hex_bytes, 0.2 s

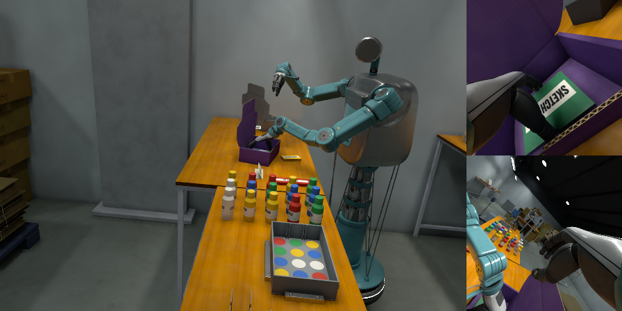R 249 306 1867, -21 82 -53, -29 -57 -77, 34, tips 15 22 124, 21 71 125, 4 71 125. L 189 643 1808, -2 100 1, 94 2 -33, 96, tips 15 16 121, 21 -112 120, 4 -110 123. Base. Camera 658, 2 34 94, 100 -6 0

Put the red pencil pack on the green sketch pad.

800800800800800800A558008008008008008008008008007FD80170D8008008000008008008008008008008007F180A800800800
